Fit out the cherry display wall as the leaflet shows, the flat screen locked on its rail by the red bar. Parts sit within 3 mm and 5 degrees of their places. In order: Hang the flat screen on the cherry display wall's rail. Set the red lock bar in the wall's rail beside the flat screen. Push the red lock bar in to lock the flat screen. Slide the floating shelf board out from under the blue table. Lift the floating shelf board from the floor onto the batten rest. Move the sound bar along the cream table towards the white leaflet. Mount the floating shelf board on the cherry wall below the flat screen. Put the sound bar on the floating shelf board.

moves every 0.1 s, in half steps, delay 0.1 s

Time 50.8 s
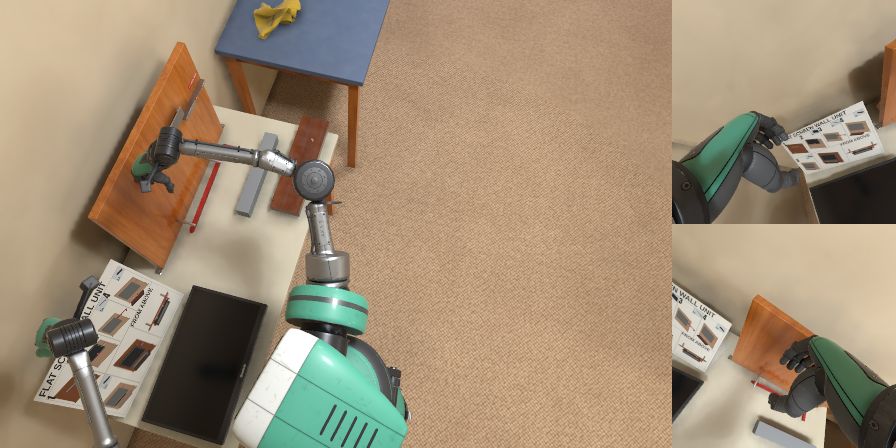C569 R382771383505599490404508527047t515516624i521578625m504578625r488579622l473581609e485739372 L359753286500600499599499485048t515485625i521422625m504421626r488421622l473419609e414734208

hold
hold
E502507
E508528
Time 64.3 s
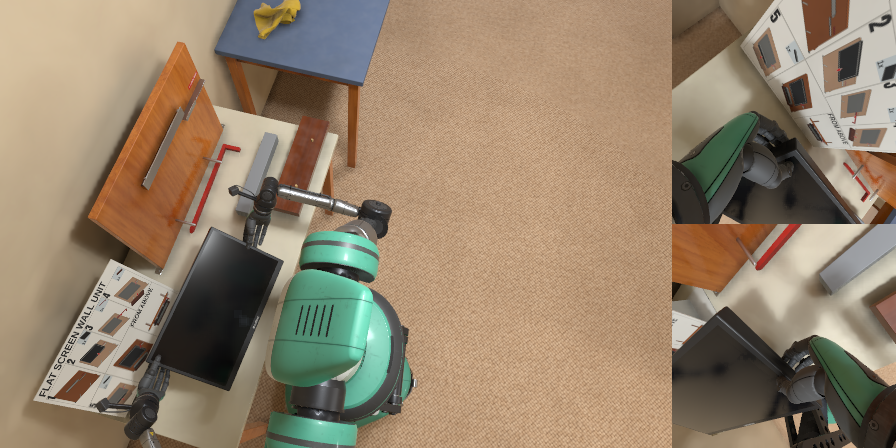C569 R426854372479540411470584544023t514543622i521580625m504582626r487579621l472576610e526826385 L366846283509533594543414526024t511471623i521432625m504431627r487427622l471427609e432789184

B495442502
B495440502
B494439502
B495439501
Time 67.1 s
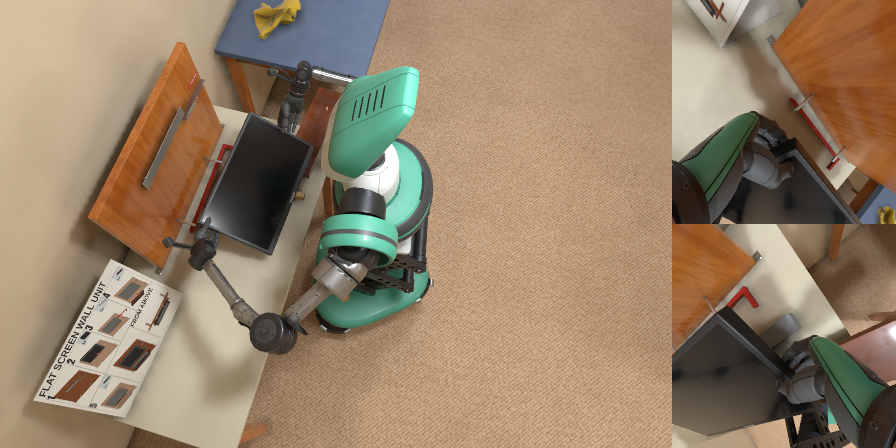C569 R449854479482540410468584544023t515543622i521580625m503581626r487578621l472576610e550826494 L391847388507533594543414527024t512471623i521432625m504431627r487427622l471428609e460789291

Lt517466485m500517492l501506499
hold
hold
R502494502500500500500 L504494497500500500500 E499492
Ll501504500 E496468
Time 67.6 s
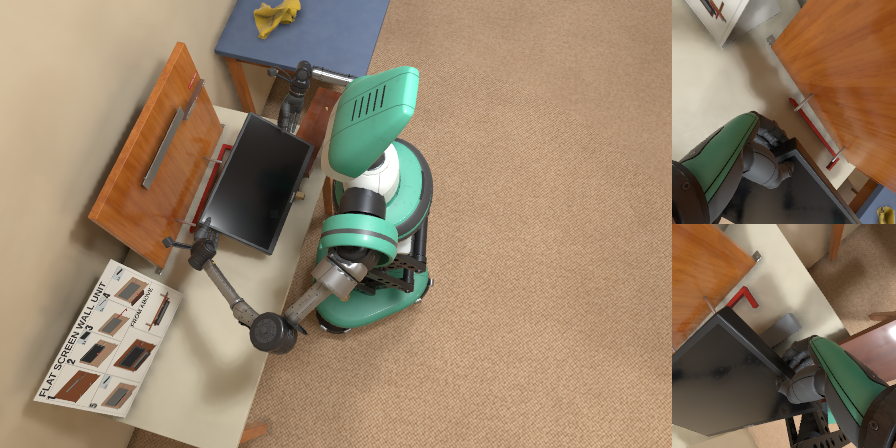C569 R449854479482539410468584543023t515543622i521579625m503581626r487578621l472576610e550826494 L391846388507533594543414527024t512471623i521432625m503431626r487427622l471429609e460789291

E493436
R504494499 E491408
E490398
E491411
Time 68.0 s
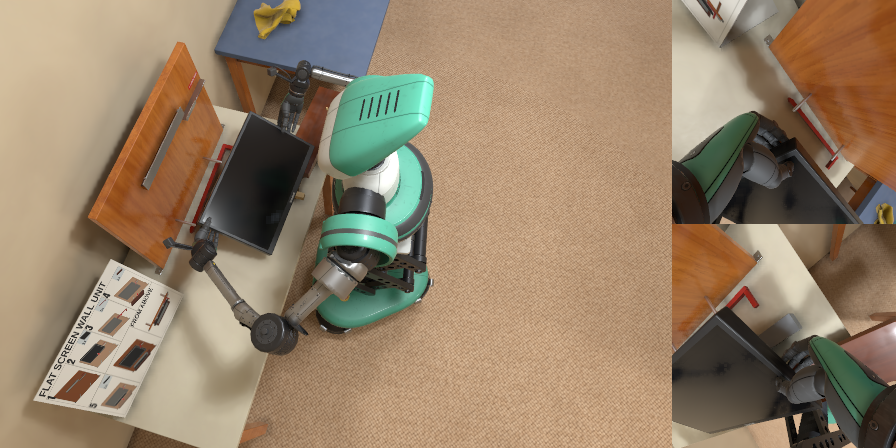C569 R449854479482539410468585543023t515542622i521579625m503581625r487578621l472576610e549826494 L392846388507532595544414526024t512471623i521432625m503431626r487427622l471429609e460789290

E494441
hold
hold
hold
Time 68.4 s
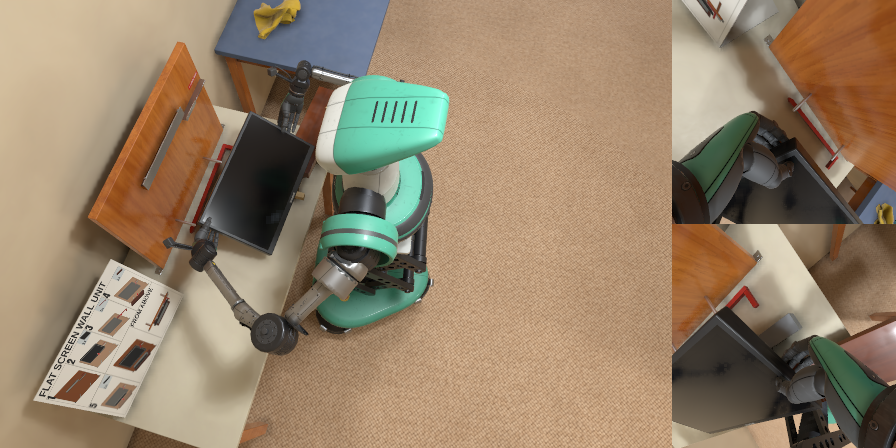C569 R449854479482539410468585543023t515542622i521579625m503581625r487578621l472576610e549826494 L392846388507532595544414526024t512471623i521432625m503431626r487427622l471429609e460789290

hold
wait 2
R501482504 L499482504
R496468511502502501500 L496466511498498499500
R490444519503502503500 L490440519498498500500
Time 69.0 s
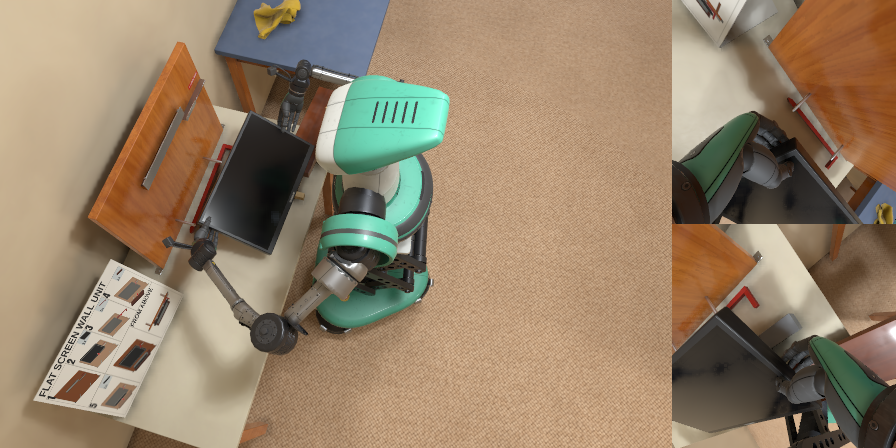C569 R449853479482539410468584543023t515542622i521579625m503581625r487578621l472576610e549826494 L391845388507532595544414526024t512471623i521432625m503431626r487427622l471429609e460789291

R485426524503500503500 L483420525499498502500
R474406522504500507500 L475396524499498504500
R467398518503502514500 L469384518500498508500
R460398505504502518500 L463378507501498514500
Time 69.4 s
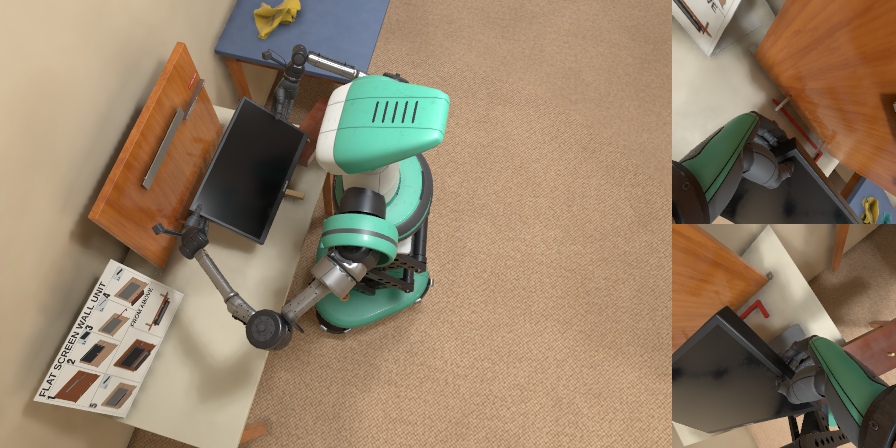C569 R444838484480540410464582544023t515542622i521579625m503581625r487578621l472576610e545824499 L387828393506531595549416525024t512471623i521432625m503431626r487427622l471429609e457785292

R454402497507502521500 L460380495502498518500
R449408485508502525500 L457382485505498521500e494466501
R446416480509502531500 L458386479506498525500e498468499
R445430476510502533500t507521490i500480496m501483494r500495500 L461394474505498532500e501476496
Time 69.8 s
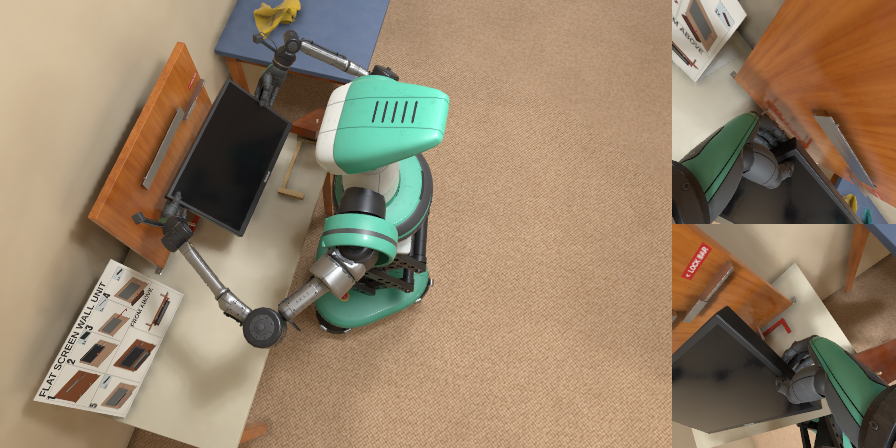C569 R433819483473540412451573548023t515542622i521579625m503581625r487578621l472576610e536821504 L377805392501528596562424521024t512471623i521432625m503431626r487427622l471429609e456779293

R445440474511502537500 L464404471506498534500e508484490
R449456475509502539500 L470420470508498535500e508492490
R451468477509502539500 L475434473508498535500e511498487
R454482480511504538500 L484450475508498535500e513504487
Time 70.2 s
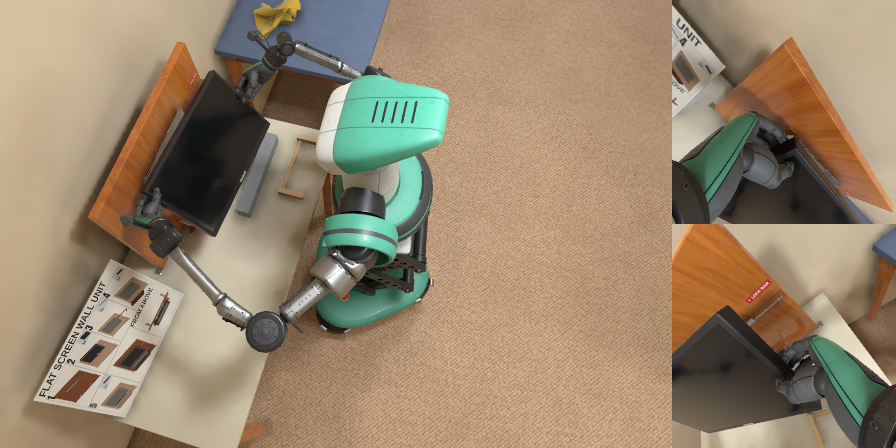C569 R421809479463537415435555552023t515542622i521579625m504581625r487577622l472576610e529822504 L369787387496521598580442516024t512471623i520432625m503431626r486428622l471429609e458776290

R457492483512504540500 L488462476508498535500e517506484
R462504486510504541500 L495474479508498535500
R467516489509504539500 L500488482508498535500
R470522493511504538500r500495499 L505498486509498537500
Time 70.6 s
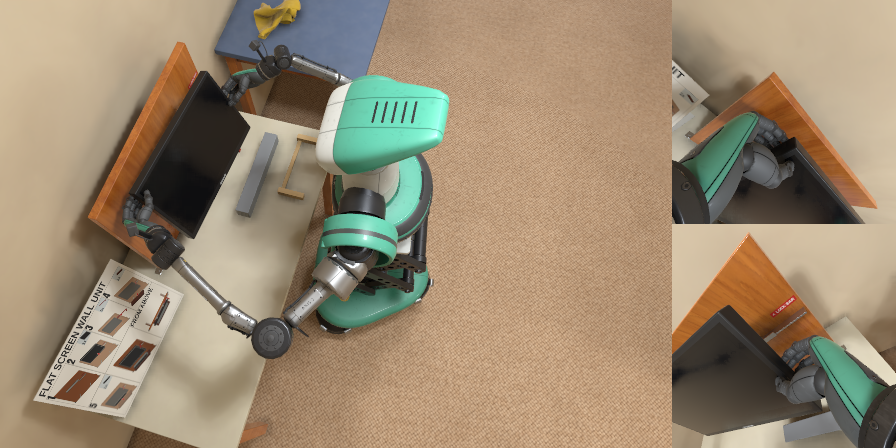C569 R411809476453531417423532555023t515542622i521579625m504580625r487577622l472576610e528828498 L366781382492513599593464512024t512471623i520432625m503431626r486428622l471430609e461778287

R470528497512504540500 L508506490509500537500
R473536500512504540500 L513516493509500537500
R476542504512504540500 L514526497508500535500
R479544505511504537500 L515532501507498531500t515466486m502517492l500502500
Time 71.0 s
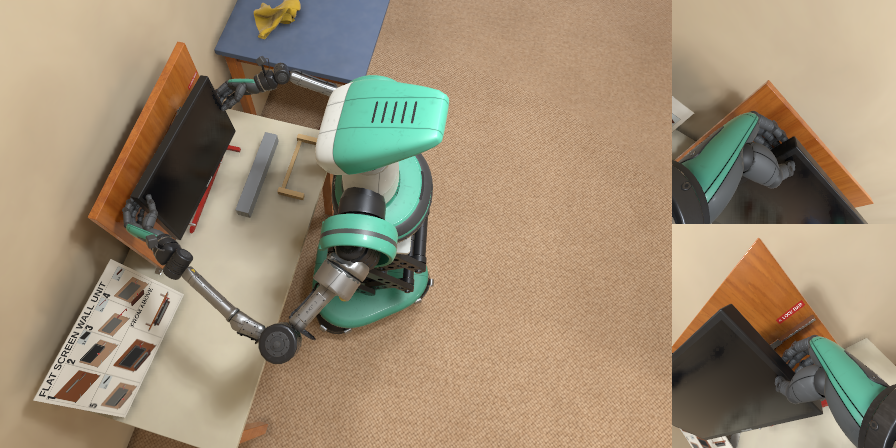C569 R404816476446523419418506557023t516542622i521579625m504580625r486575621l472577610e529834490 L367783380491504600599490509024t514471623i520432625m502432626r486430621l471432609e465786285

R483538506507504531500 L515530501508498527500
R489528505506504523500t504521490i500479495 L515522501507500521500
R495516503506506517500 L512514499505500513500
Lt513466485i499520493r501506498l501501500
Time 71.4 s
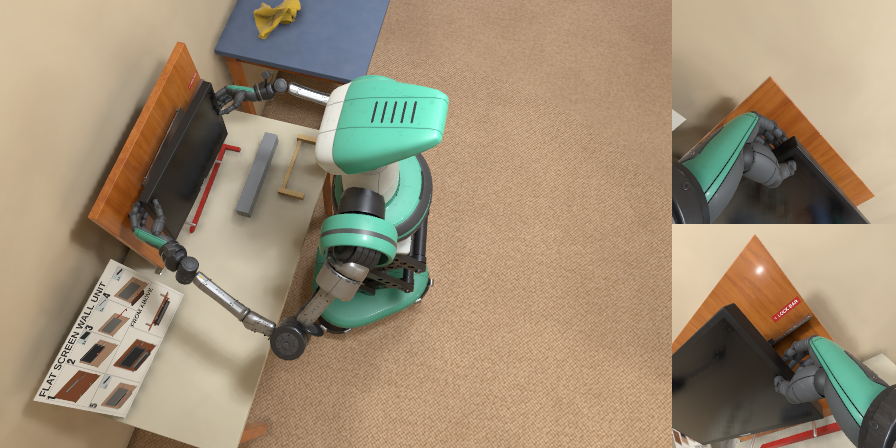C569 R400824477442516420419488557023t517542622i521579625m503579625r486574621l472576610e529838483 L368789380492498600599508509024t516471624i520432625m503433626r486431621l471434609e469806291

L508496500502498501500
hold
Rt502521490r501499500
hold
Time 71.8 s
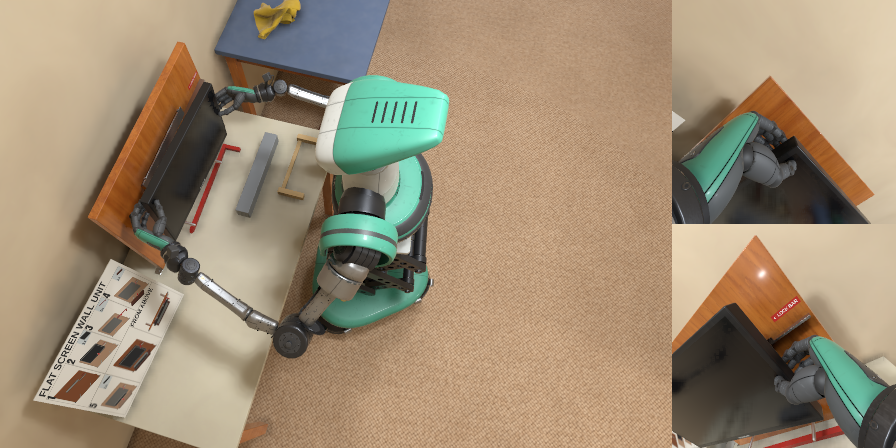C569 R400825477441516421419486557023t517542622i520579625m503579625r487573621l472576610e528838482 L369790380491497600599510509024t516471624i519432625m503433625r487432621l471435609e470810293

R500490500 L502494500503498497500
R496482501502502501500 L500494498505498497500
R491474504506500501500 L498494499508496498500
R487470505507500503500 L495496497508496498500
R485468506507500503500t501521491m501485494 L493494497508496498500
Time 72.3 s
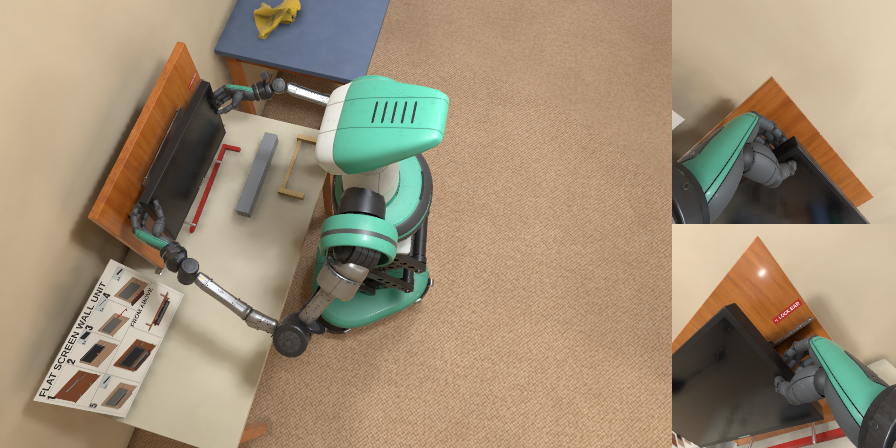C569 R398823478442518421419486556023t517541622i520579625m503579625r487573621l472576610e527837484 L368790380491495599599509510024t516471624i519432625m503433625r487432621l471435609e470811294

R484470504506502501500 L491494498507496496500
R483474506507502503500 L490494500507496496500
R483480506505502503500 L486494501t512466486l502500500
R481488507 L482494504
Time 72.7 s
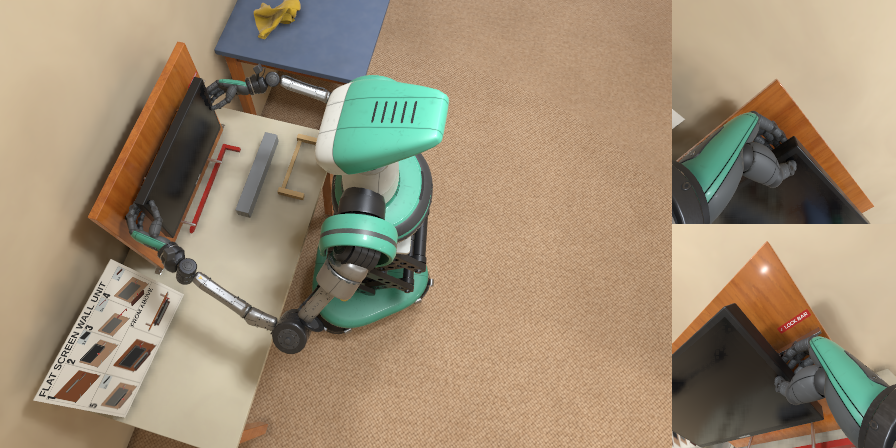C569 R394819479443521420418484554023t517541622i520579625m503579625r487573621l472576610e522835488 L365790379489491599599508512024t516471624i519432625m503433625r487432621l471435609e469813296

R479488507t503529484i500481496m501490498 L481494505
R481490507 L485496506
R482494504 L485502506
R482502504 L487510505
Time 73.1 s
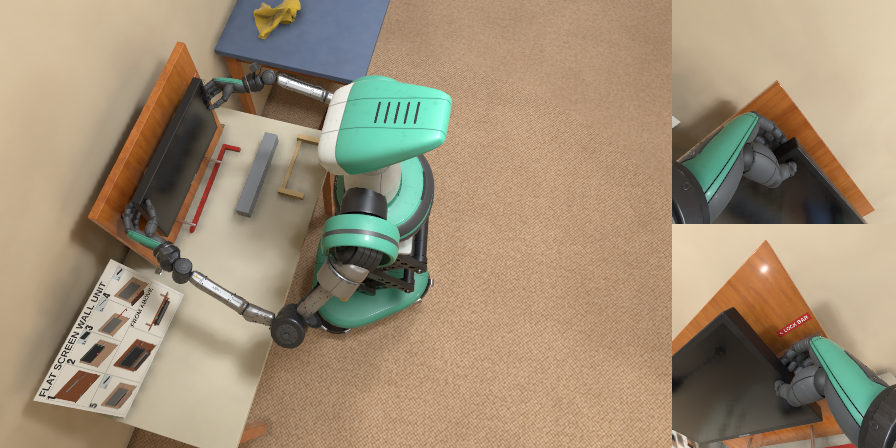C569 R392818480443522421418485555023t513536623i520575625m502575624r487572621l472576610e518835488 L363789380490491599599508511024t515473624i519433625m503434625r487432621l472435609e466814300

R484510504 L487518505
R484520504 L487526505
R484526504 L487530507e508522517
R484532502 L487530507e508520515
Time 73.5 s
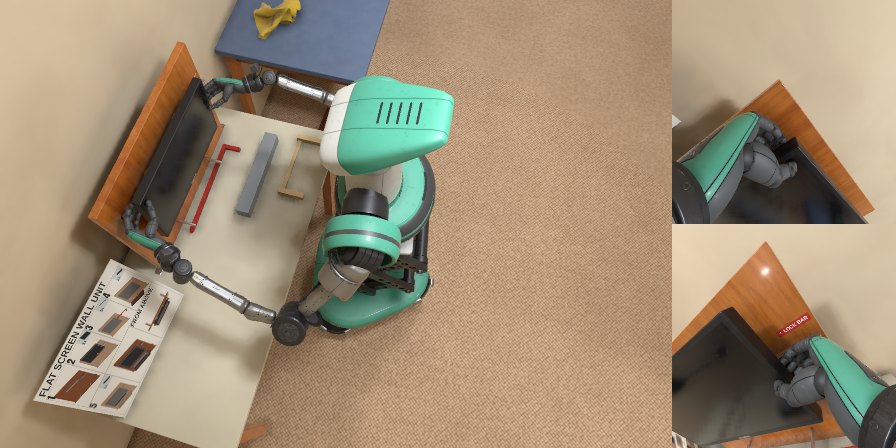C569 R392819480443521421418483555023t515536623i521574625m503574624r487572621l472576610e518835487 L362791380490490599599509511024t516473624i519433625m504434625r487433621l472435609e466816302

R482534502 L487530507e505512505
Le503502497
L486524510t509465485i501518494l499499501
R482530500
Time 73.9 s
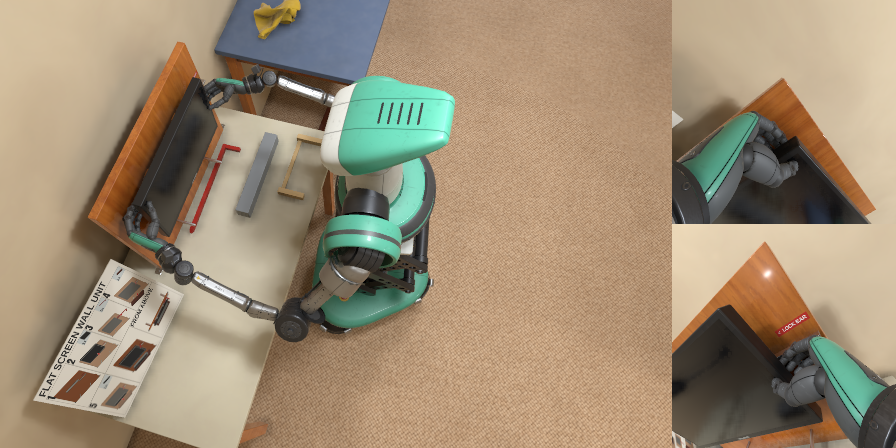C569 R392820481442520421418481554023t520537623i522575625m504574624r487572621l472576610e517836486 L363793379490489599599509512024t518473624i519433625m504434625r487433621l473436608e467819305

hold
Lt507465486l498501500
R482526500 L486518510
R481522498 L485514508
R481522498 L485514506
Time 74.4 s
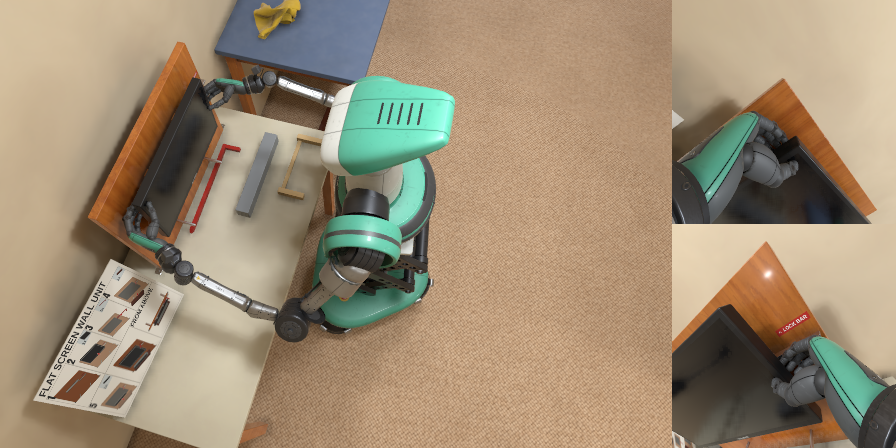C569 R392820481442520421418480554023t520537623i522575625m504574624r487572621l472576610e517836486 L362793379489489599599509512024t518473624i520433625m504434625r487433621l473436609e467819305

R481522496 Lt506465486
R481526496 L486518503
R481530496 L486522503
R481530496
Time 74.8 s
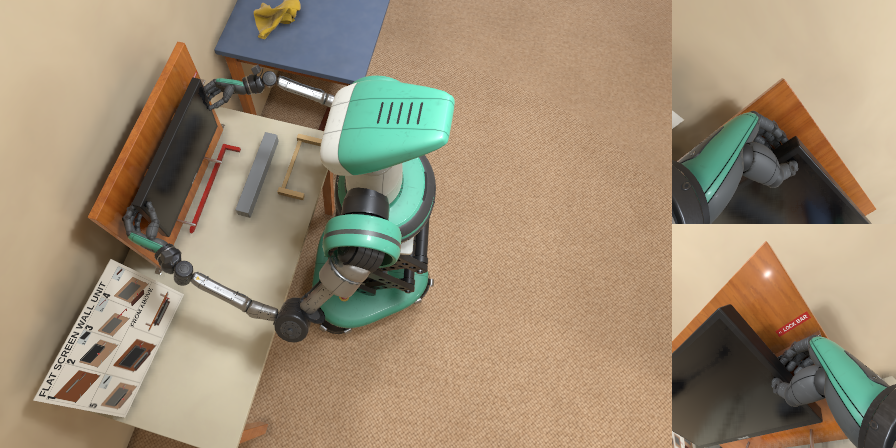C569 R392820481442520421418481555023t520537623i521575625m504574624r487572621l472576610e518836486 L362792379490489599599509511024t517473624i520433625m504434625r487433621l473436609e467819305

L485522506
Lt505465486
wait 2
R481526496 L485518506
R481522496 L485516506t504465486r501504499
R481522498 L485516508
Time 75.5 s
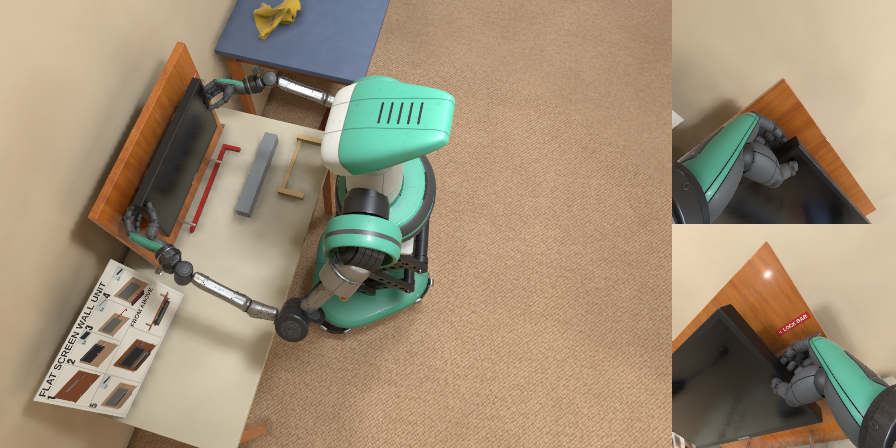C569 R392820480442520421419481555023t520537623i522575625m504575624r487572621l472576610e517836486 L362792379490489599599509511024t517473624i520433625m504434625r487433621l473436609e467819305

R482524500 L486516510
R482526500 L488520509
R482530500 L488522509
L488524509t503465486
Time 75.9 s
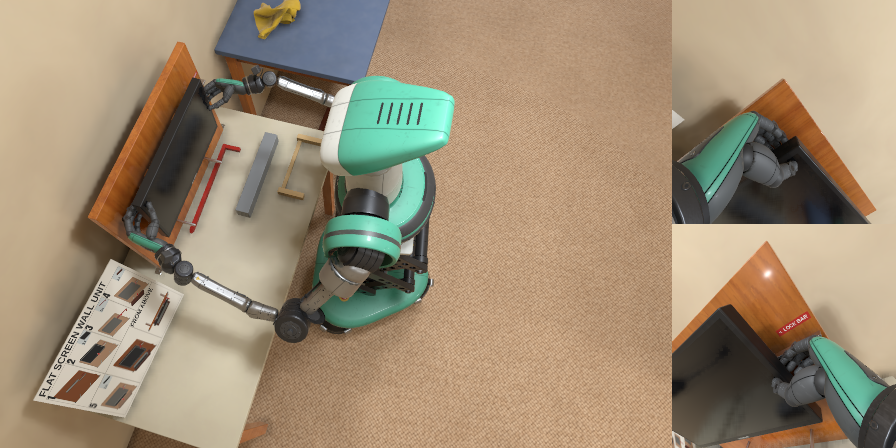C569 R392820480442520421418481554023t520537623i521575625m503575624r487572621l472576610e518836486 L362792379489489599599509512024t517473624i520433625m504434625r488433621l473436609e467819305

hold
hold
R482524500497502495500 L486518510
R482520502495502495500 L486514510
R482512502493502497500 L486508511
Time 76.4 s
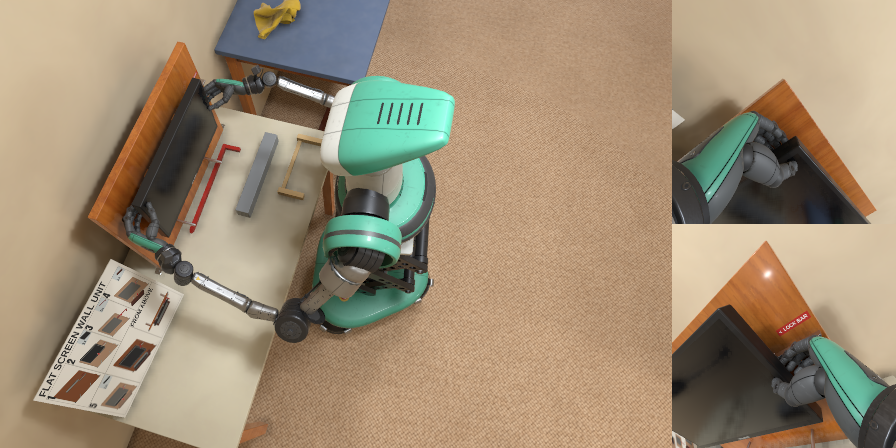C569 R392820480442519421418481555023t519537623i522575625m504575624r487572621l472576610e517836486 L362792379489489599599509512024t517473624i520433625m504434625r488433621l473436609e467819305

R482506502493502497500 L488504511t502465486
R482500502491502498500 L486500511
R482498504493502497500 L484496512
R481498507495502495500 L483494514499496494500t504462484m501510496r500503500l501502500
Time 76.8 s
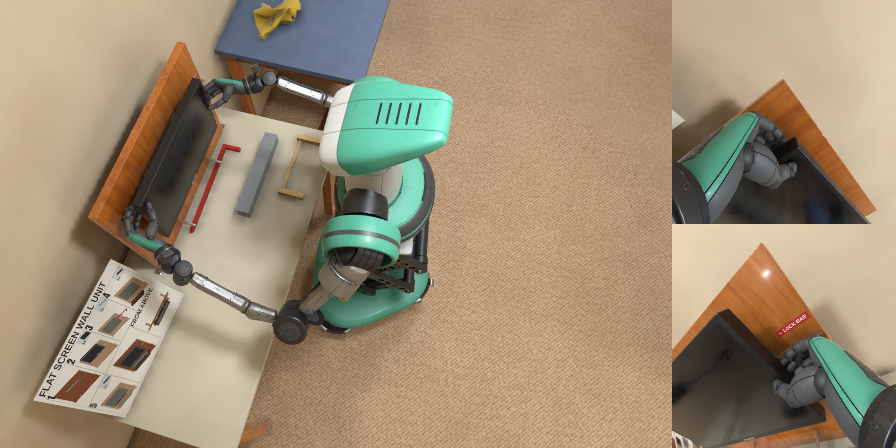C569 R391819480443517420418484555023t516536623i520575625m503574624r487572621l472576610e517836486 L362792379489490599599508511024t515473624i519434625m504435625r488433621l472436609e467818303

R481496508497502495500 L481496517498496492500
R480498509497502495500 L478498520498496492500
R480498511497502497500 L476500520500496492500i501516494r500504499
R480500511497502497500 L476502520
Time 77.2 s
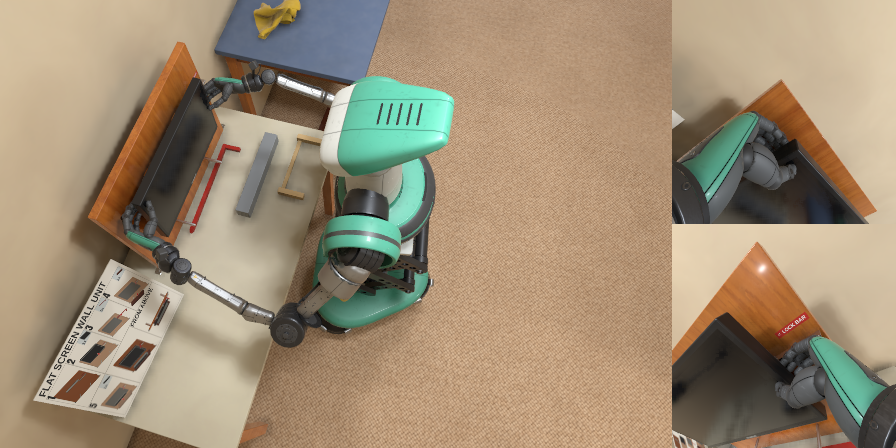C569 R391818481444517419417489555024t511535623i520573624m503574624r487572621l472576610e517835487 L362790380490492599599504511025t513476624i519437624m504436625r487434621l472437609e465814301

R478502509 L474506519499494496500
R479506507
R479508505 L475508516
L475510516
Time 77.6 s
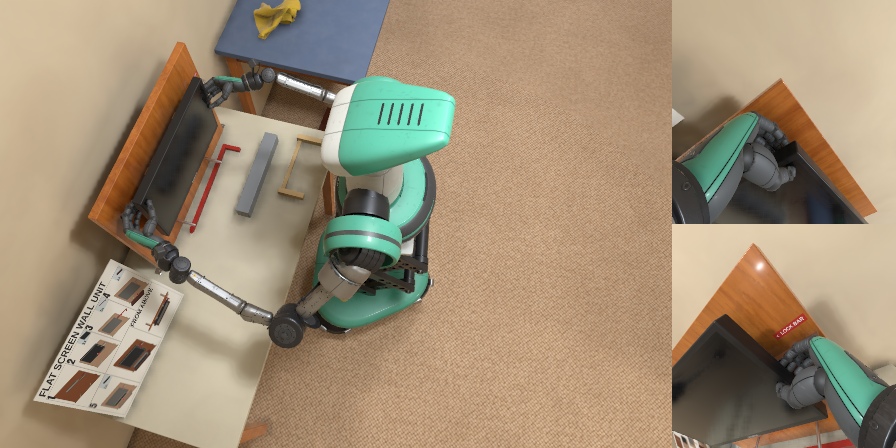C569 R391818481444517419417491555024t511534623i520572624m503573624r487572621l472576610e516834488 L361790380490493599599502510025t511478624i520438624m504438624r487435621l472437609e464812300

hold
hold
hold
R476514502t506528488i500491498m501497499 L477508514
Rt502510498i500497500m500499500
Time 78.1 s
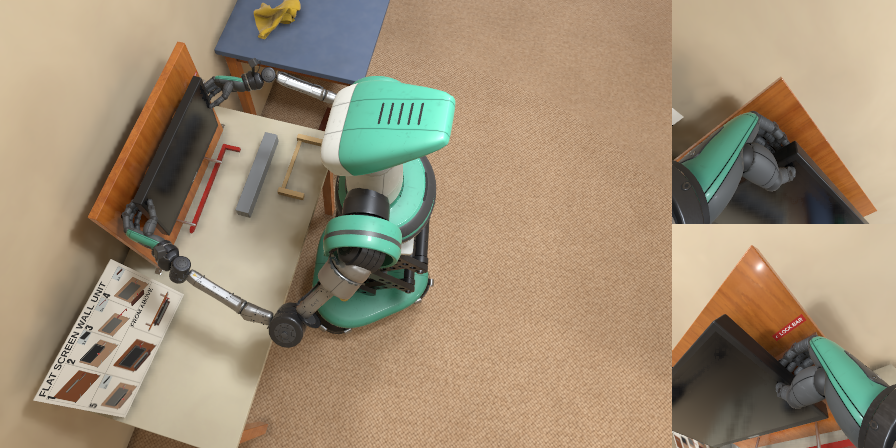C569 R391817482444517419417491555024t511534623i520572624m503573624r487572621l472576610e516834488 L361791381490493599599502510025t511478624i520439624m504438624r487436621l472438609e464812301

R477516499t499500500i500501500m500501500r500501500 L480508511
R477518499t500499500i500502500m500502500r500502500l500502500 L482508510
R479522499i500504500m500503500r500503500l500503500 L484508510
R483524496502502500500t500503499m500504500r500501500l500502500 L485506506
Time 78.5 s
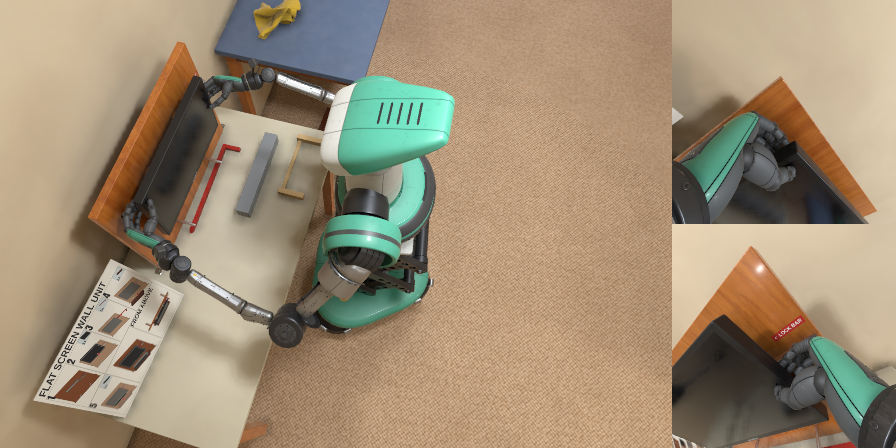C569 R391818482443516419418490556028t511528624i520569624m503573624r487573621l472577610e516834488 L362791381490493599599501510025t511478624i520438624m504438624r487435621l472437609e464812300

R483532496503502503500i499508501r500499500l500499500 Le499492494
R482542494502504508500t500506498i499510500r500497500l500497500
R482550494502504510500t499507498i499511501r500497500l500496500
R483554496502504510500t498508498i498513501m500499500l500496500
